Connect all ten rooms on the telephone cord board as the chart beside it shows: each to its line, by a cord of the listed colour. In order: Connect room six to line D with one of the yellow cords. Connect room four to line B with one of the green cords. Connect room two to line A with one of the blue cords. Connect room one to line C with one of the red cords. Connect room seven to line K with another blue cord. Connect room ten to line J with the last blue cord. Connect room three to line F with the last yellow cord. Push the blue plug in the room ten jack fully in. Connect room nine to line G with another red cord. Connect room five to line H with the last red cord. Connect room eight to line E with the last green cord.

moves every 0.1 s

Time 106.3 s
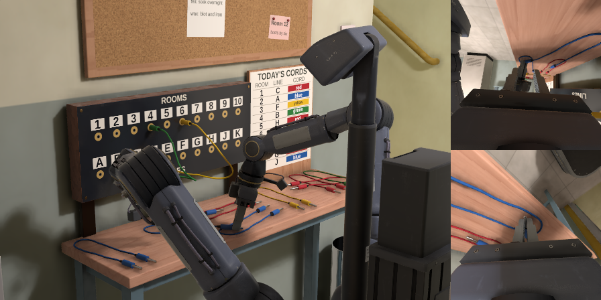C514 R507656661474597500501500400005e587571626 L478635636557564551433500575033e465581532

hold
R500498500 L502500501
R500490500 L511505509
R500483499500498500500 L521511518
R499483498500493500500 L525514523
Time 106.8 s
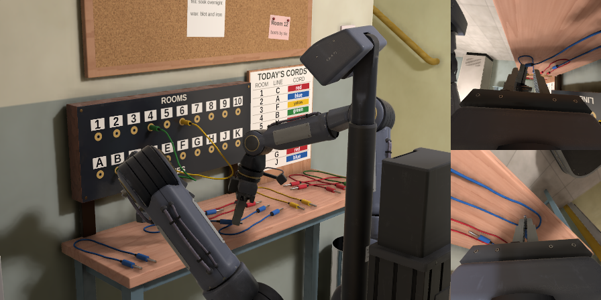C514 R507651661474597499504500400005e588571625 L484638641557564551434500575033e465582535

R497486497500488500500 L523513522
R496489497500485500500 L514508513
R496492497500483500500 L505501503
R496494496500483500500
R496495496500483500500
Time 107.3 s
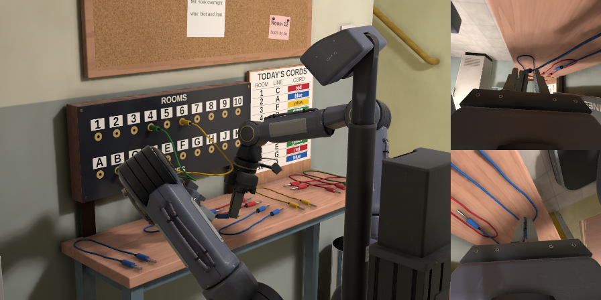C514 R505647659476597491533500406005e586572627 L489641646557564551433500575033e464583540

R496495497500483500500
R496495497500483500500
R496495497500483501500
R496495497500484501500
R497496497500486500500
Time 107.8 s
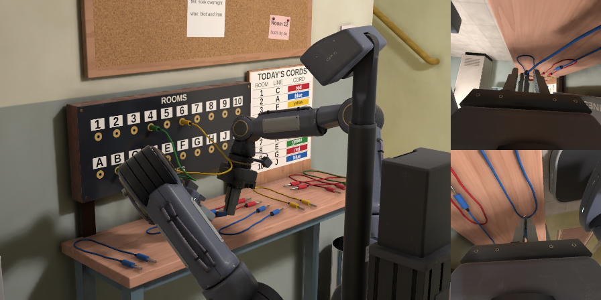C514 R502644658479596484561500421005e583573630 L489641646557564551433500575033e464583540

R498498498500490500500
R500498498500495500500
R500498499
R500499499
hold
hold
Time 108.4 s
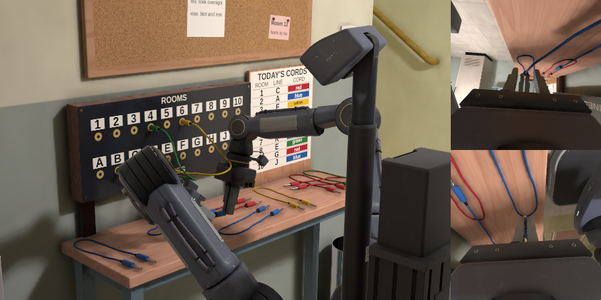C514 R502644658481597483566500425005e581574631 L489641646557564551433500575033e464583540

hold
L508502506497500503500
L515504512495500506500
L517505515495500507500
L515504514495500506500
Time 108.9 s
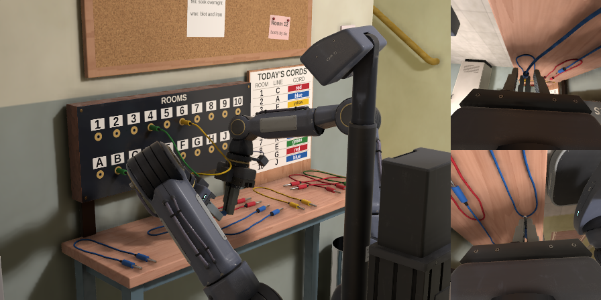C514 R502644658481597483566500425005e581574631 L495643651552572546434500575033e467583546

L510503508
L504501501499500501500
L500499499
L500499499500500500467
hold
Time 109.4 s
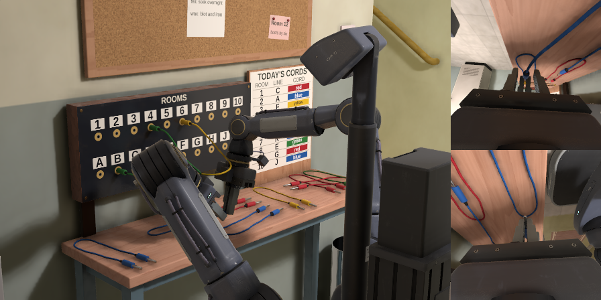C514 R502644658481597483566500425005e581574631 L496643652551574545434500575033e469583550

hold
hold
hold
hold
R501499500500500500520
hold
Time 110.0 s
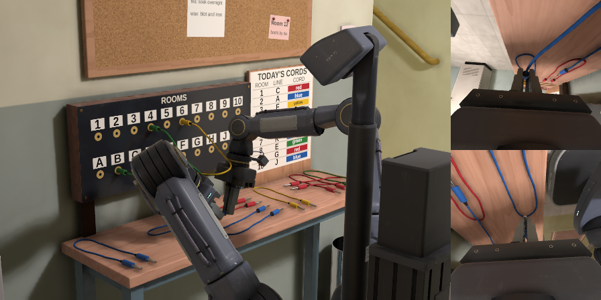C514 R502644657481597482567500425005e581574631 L496643653551574545434500575012e469583550

L500499499
L500499499
R500500499
hold
R501498500
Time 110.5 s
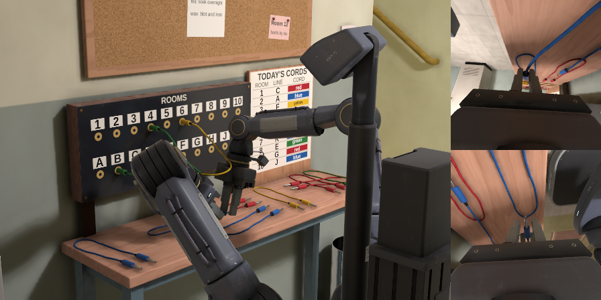C514 R502644658481597482566500425025e581574631 L496643652551574545434500575012e469583550

R504492504
R506487511
R501488525501501501500
R494492538502502501500
R489497544502502501500
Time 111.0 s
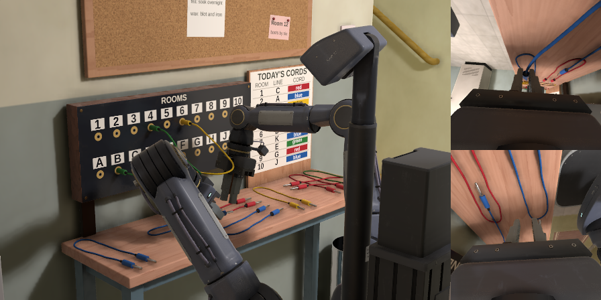C514 R501639671479597484565502424025e579575634 L496643653551574545434500575012e469583550

R487499545502501502500
R487499547503502502500
R488499545503502502500
R490499535502502502500
R492499526
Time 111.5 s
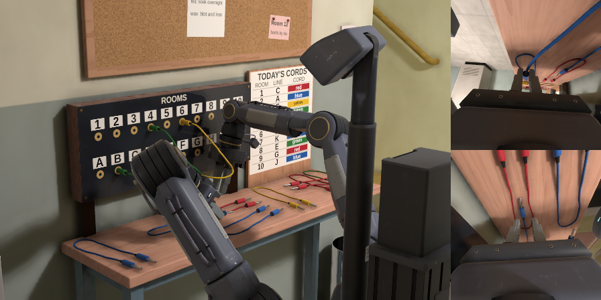C514 R495639694476596488563506422025e566585645 L496643653551574545434500575012e469583550

R496499513
hold
hold
hold
hold
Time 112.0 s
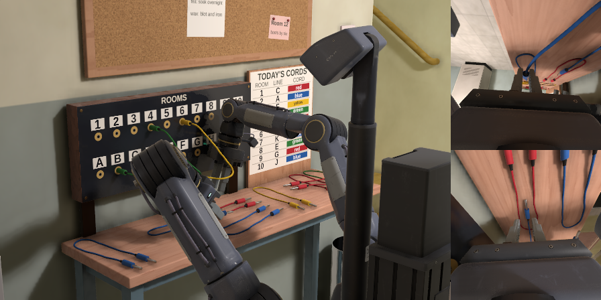C514 R494639696476596489563507422025e564587647 L496643652551574545434500575012e469583550

R501513500502499502500e502497497
R501527501504498503500
R501529501504498503500
R501526501503498503500
R501521500502499502500
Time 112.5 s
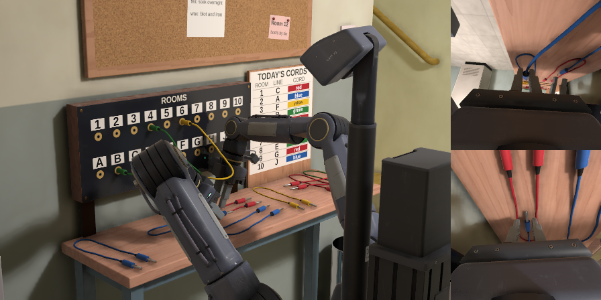C514 R495652697471596493565514425025e567585646 L496643653551574545434500575012e469583550

R501516499
R500508499
hold
R501503500500500499475
hold
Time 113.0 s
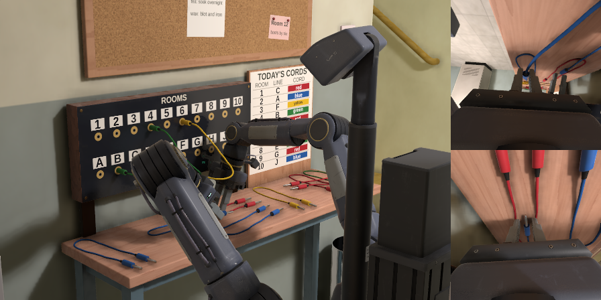C514 R495655697471596493565514425025e567586647 L496643652551574545434500575012e469583550

hold
hold
hold
hold
hold
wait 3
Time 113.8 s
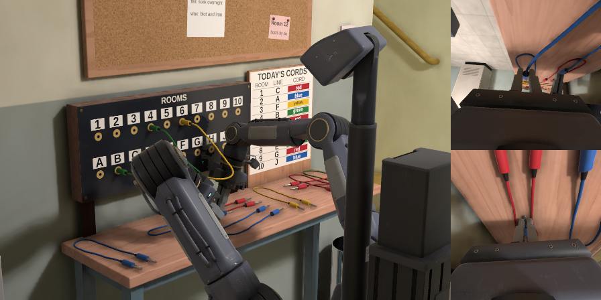C514 R495655697472596493565514425005e567586647 L496643652551574545434500575012e469583550

R501491499 L502488498
R502479497 L504475495
R504464495 L507462492500499501500
R505455494 L510457489500497500500
R506452492 L512458484501494500500
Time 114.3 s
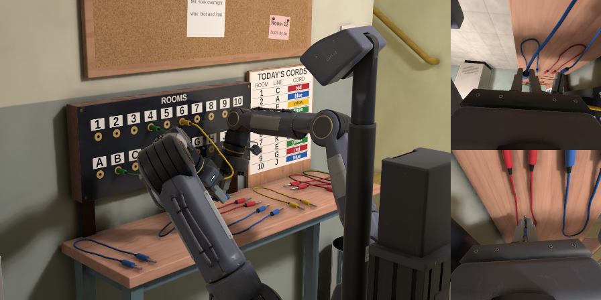C514 R496642696472596494565514425005e569583644 L499629650550574546432500573012e473579544

R508453489500499500500 L513464479501491500500
R511458484499497500500 L515471475501487500500
R514462479497496500500 L516475473502484500500
R517468473496495500500 L515479472502483500500
R520473468496494501500 L515480470502482500500
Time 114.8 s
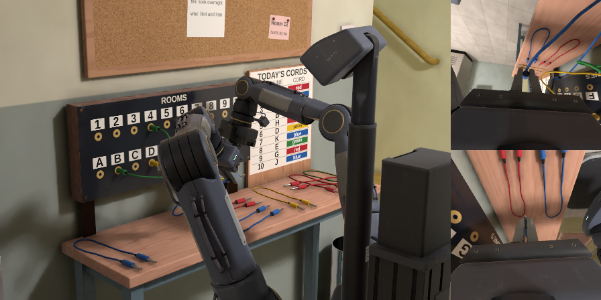C514 R503620686472595489569512428005e574578639 L507613636536572559416498554012e485571523

R522477464496492501500 L510483471502482500500
R521479463495492500500 L504485474501482500500
R515481462495491500500 L496487477501481499500
R507485463495491500500 L490489479502481499500
R498489463495492500500 L482492481502481500500
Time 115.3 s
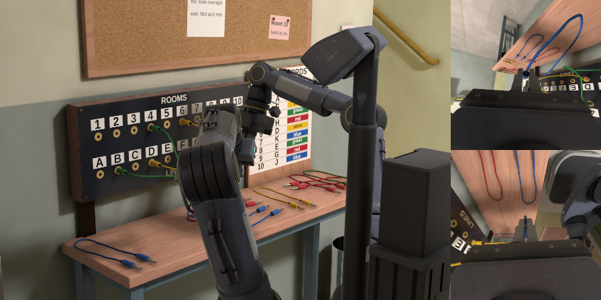C514 R511609666474594477579507439005e585574631 L507605623514570570402498521012e494572503

R490492463495492500500 L476494482501481500500
R481496465495491500500 L469496485501481500500
R474501466495491500500 L463498488502482500500
R468503466495492500500 L458499489502481500500
R466503467495492501500 L457500489502481500500
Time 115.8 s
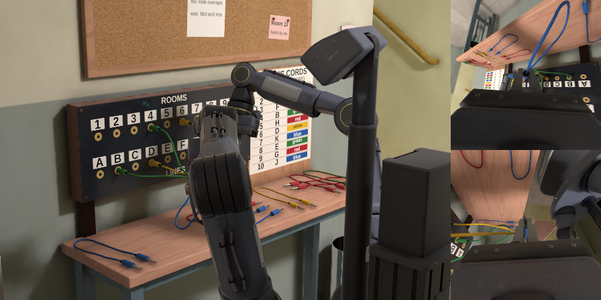C514 R500608647479591464588502452005e579574631 L489604615488567573401498485012e498574495

R471503473496493501500 L456501489502481500500
R481502482498496501500 L458501490501482500500
R491500489499498501500 L458500493501482501500
R498500496 L458501498502483501500
L459502504502484500500
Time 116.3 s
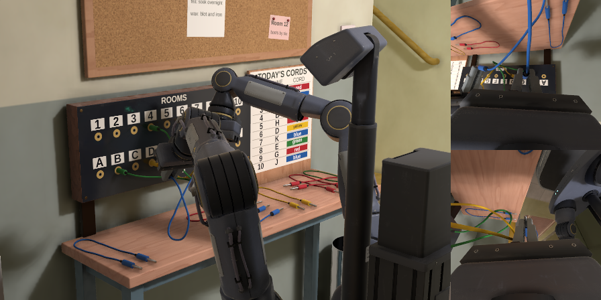C514 R490609638481589459591501459005e571576632 L465604612464565566412499453012e500573496

L460503510501485500500
R501499500 L461504519500487501500
L463506527500489501500
L467508529501491500500
L471512528501493500500
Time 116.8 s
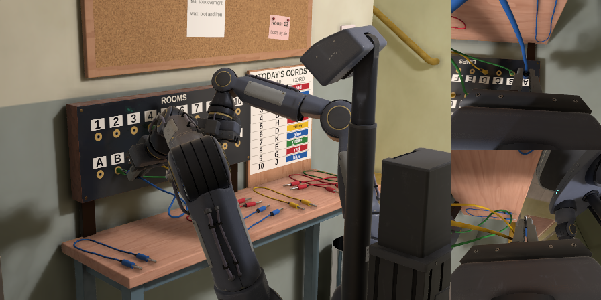C514 R490609638481589459591501459005e571576632 L443608623450565557425500433012e488571513

L480518521500496501500
L486524514
L492522508
L495516505
L499508502
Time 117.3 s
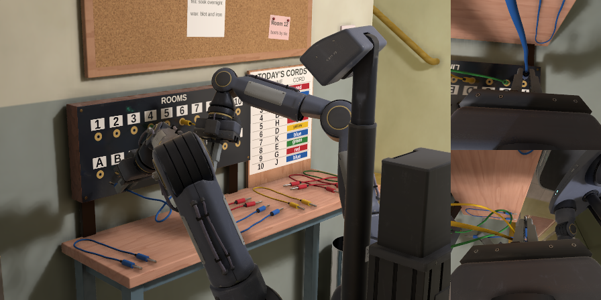C514 R490609638481589459591501459005e571575632 L436619631447565555428499431012e482572522

L500502500
hold
hold
hold
L500493500
L497487503500500499500
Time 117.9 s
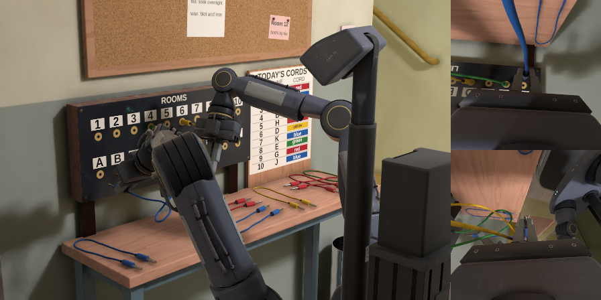C514 R490609638481589459591501459005e571575632 L435618631447565555428500431012e481573523

L491488509
L486492514499500499500
L485495516
L487497514
L489499512
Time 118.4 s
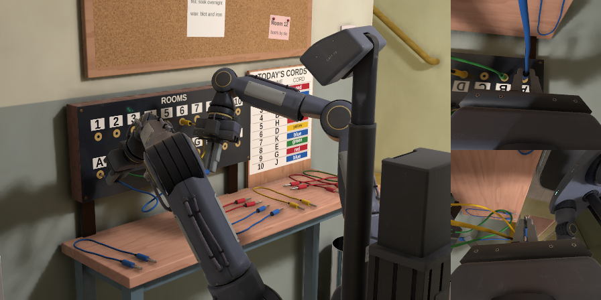C514 R490609638481589459591501459005e571575632 L428615638448566554428500431012e477575530

L490499510
L490499509
L489499510
L488499511
L486499512
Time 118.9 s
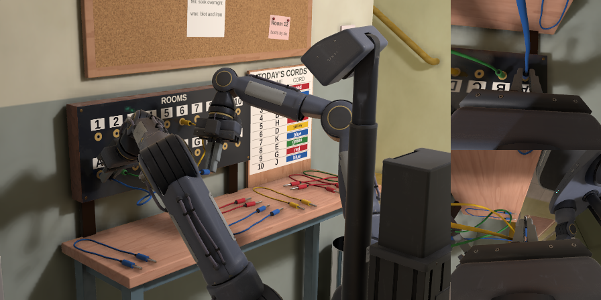C514 R491609638481589459591501459005e571576632 L424615644449567554428500431013e473577536

L489499510
L488500510
L488500510
hold
hold
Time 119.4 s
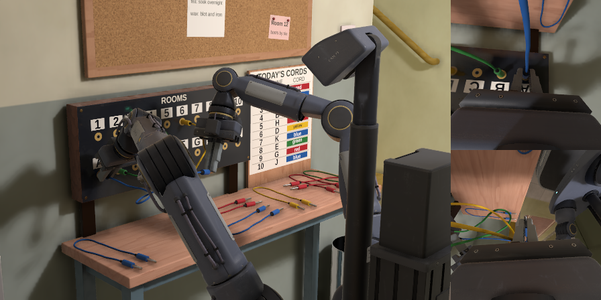C514 R491609638481589459591501459005e571576632 L423614645449568553428500431013e472578539

hold
L496500503501500501500
L500499499500500500513
L501499499
hold
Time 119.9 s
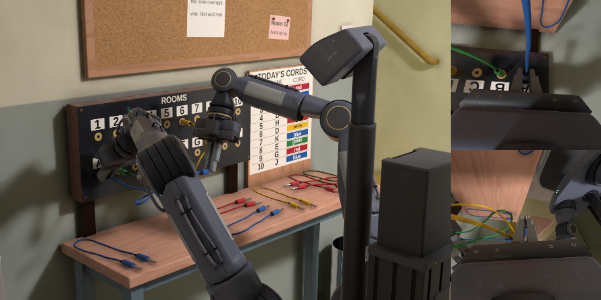C514 R490609639481589459591501459005e571576632 L423614645449568553428500431013e473577538

hold
hold
hold
L502498497
L507497492
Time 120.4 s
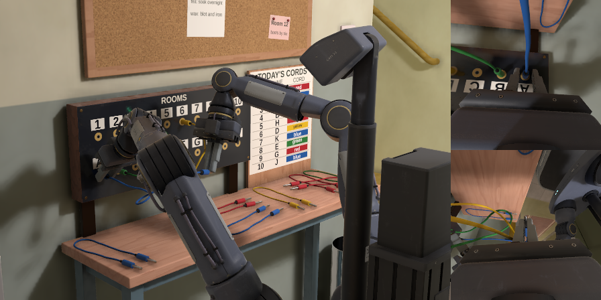C514 R490609638481589459591501459005e572575632 L423614644449568553428500431026e473577538

L514495486
L522493479500503500500
L528491474500506500500
L530491473500510500500
L532492475499515500507
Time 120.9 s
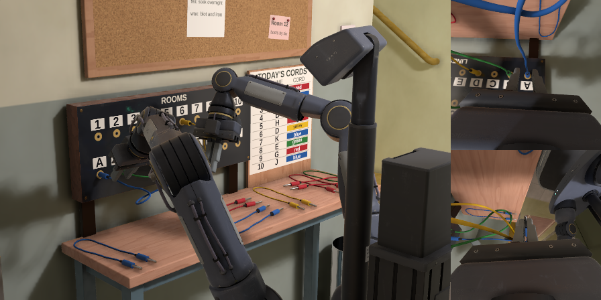C514 R490609638481589459591501459005e572575632 L437610632456568559420500440026e480573523

L531493480498517499500
L530493485498517499500
L529493488498518499500
L528493490497518500500
L529492492497518500500
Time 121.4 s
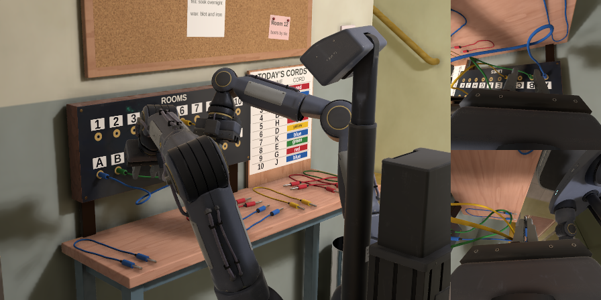C514 R490609638481589459591501459005e571576632 L452607624477571567405498470033e488572511

L529493492497518499500
L529493492497518499500
L528493492497518500500
L528493492497517500500
L528493492497518500500
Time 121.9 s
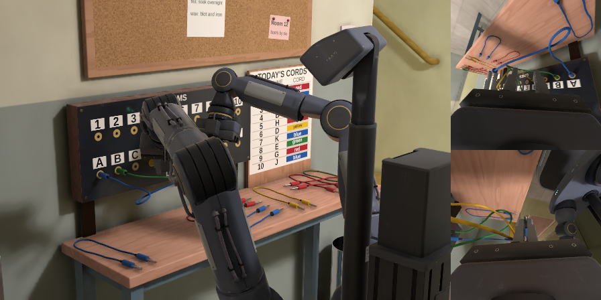C514 R490609638481589459591501459005e571576632 L468603620501574567400498503033e492571507

L527495494497518500500
L526496497497517499500
L525499503497517499500
L523502508497517500500
L519503509497514500500
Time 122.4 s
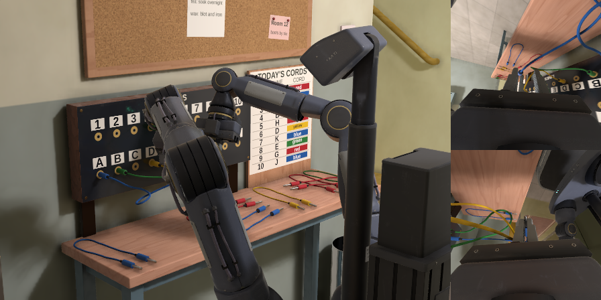C514 R490609638481589459591501459005e571576632 L481603621522578559406499535033e488572511

L513502507498509500500
L507501504500505500500
hold
hold
L504505507499499500500
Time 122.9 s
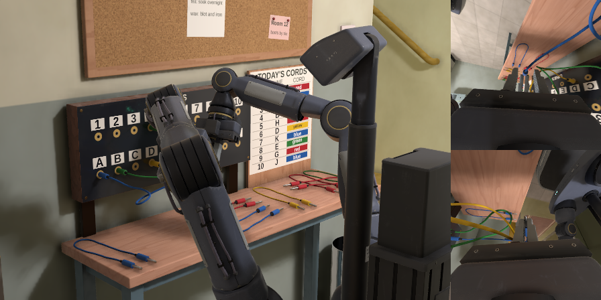C514 R490609638481589459591501459005e571575632 L483603623525578557409500541033e485572514

L508510516498500501500
L509512519497500501500
L509511518
L506506510499500501500
hold
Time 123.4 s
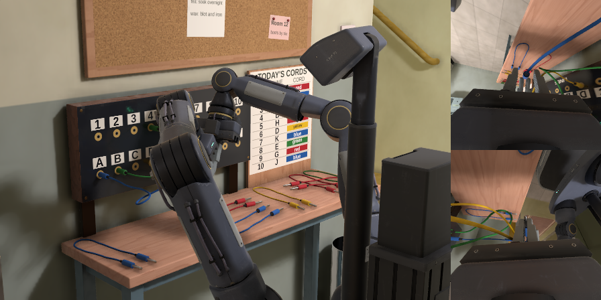C514 R490609638481589459591501459005e571575632 L487609631524581553409500541033e481573523

hold
L500500499500500500467
hold
hold
hold
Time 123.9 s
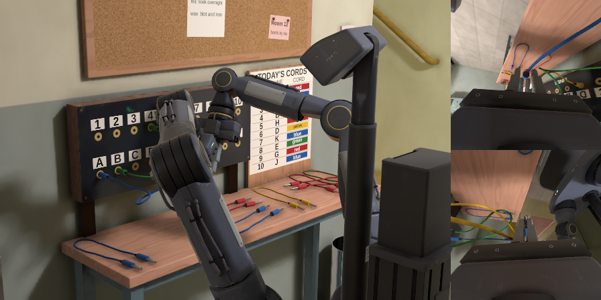C514 R490609638481589459591501459005e571575632 L487609631524581553409500541016e481573523

hold
hold
R501499499500500500520 L501499500
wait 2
R500500499
hold
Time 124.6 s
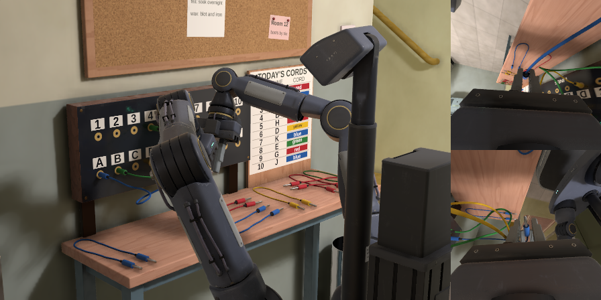C514 R490609638481589459591501459025e571576632 L487609631524581553409500541012e481573523

hold
R502498501 L500499499500499500500
R507493505 L497496499501496500500
R512488510500501500500 L493493499503492500500
R515490510500506499500 L489489498504487500500
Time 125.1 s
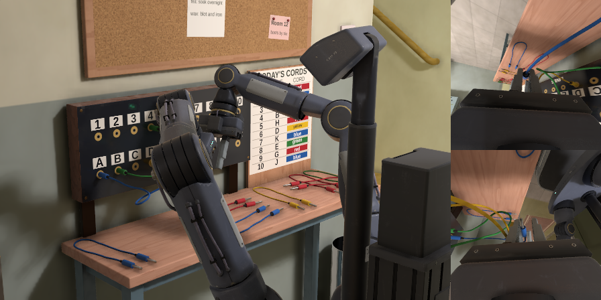C514 R493606641480589459591501458025e572575632 L485607631521580556406500535012e482573521

R516496507501512498500 L485486498504484500500
R515501504502515498500 L483485498505483501500
R513505502502516498500 L482485498505482501500
R512507501501517498500 L483485497505482500500
R512508501502518498500 L483485497505482500500
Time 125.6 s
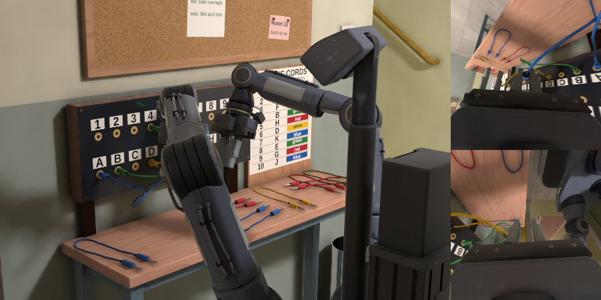C514 R500607643474591467576499435025e584572628 L476600631501575567400498503012e486571515

R513508500502518497500 L482485497505482501500
R513508500502517497500 L483485498504483501500
R512508500502517498500 L482486499504482501500
R512508500502518498500 L481488499505482501500
R513508500502518498500 L481489500505483500500
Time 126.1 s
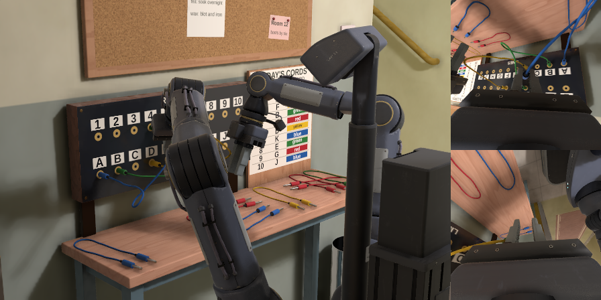C514 R507612644469593481549499413025e595571622 L466592630476568569405498469013e488571514

R513508501502517497500 L481490502504483500500
R513508501501517497500 L479494505503483501500
R512508500501517498500 L478498508503483501500
R511506500502514498500 L475504514502484500500
R508504500502510499500 L474509519501485500500
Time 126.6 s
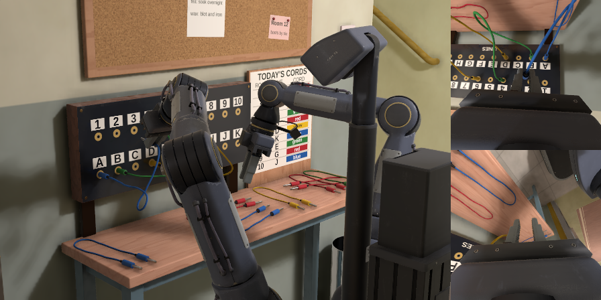C514 R513617644469595494520500402025e603571618 L453591634455565562419500441013e485571522

R504502499 L478511519501488501500e488504528
R502500498500501500500 L484508514500491501500
L492504506
hold
hold
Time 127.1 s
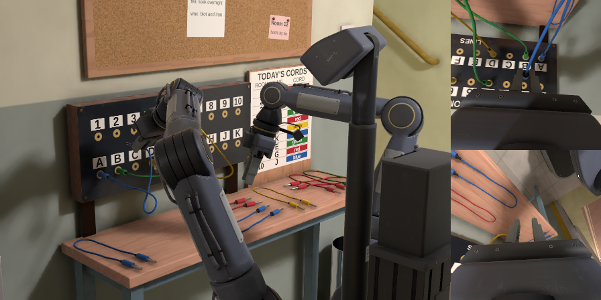C514 R514618644469595495516500401025e605571618 L446595641447564555428500431013e481573532

L500499499
hold
hold
hold
hold
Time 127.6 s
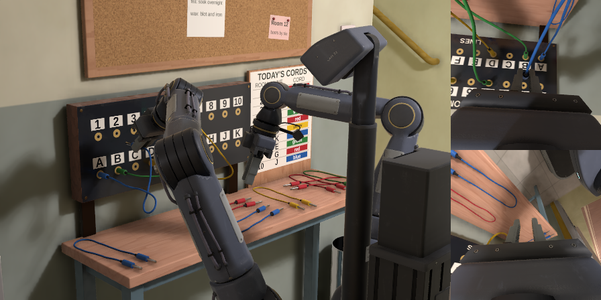C514 R514618644469595495516500401025e604571618 L446594641447564555428500431013e481573532

L497497503
L493493507
L488490512
L485489515
L486492515
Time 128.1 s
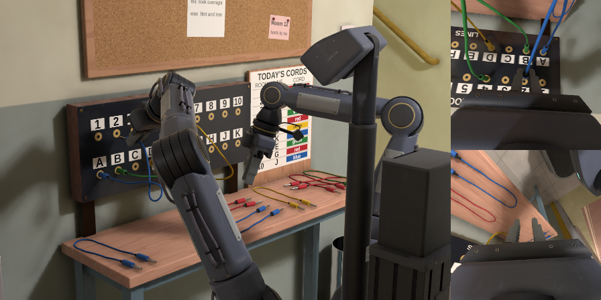C514 R514618644469595495516500401025e604571618 L441591646447565555428500431013e479574539

L489495511
L490497509
L491499509
L491500509
L490500510
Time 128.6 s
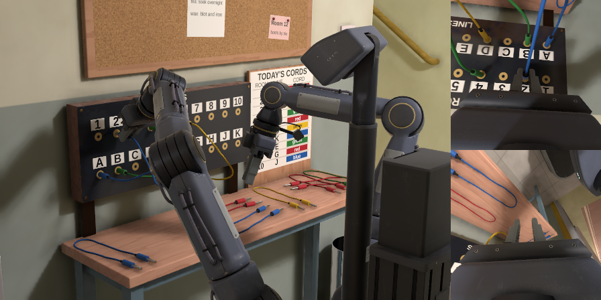C514 R514618644469595495516500401025e604571618 L436590652447565555428500431013e477577546

L489499510
L486500513
L487500512502500501500
L490500510
L489500510
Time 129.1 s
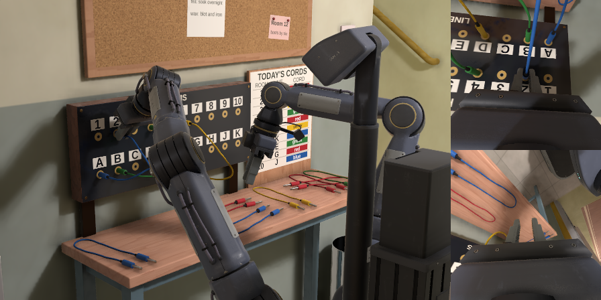C514 R515617643469595496516500401025e604571618 L433590654448566554428500431013e476579551

hold
hold
hold
L496500503501500501500
L500499500501500500514
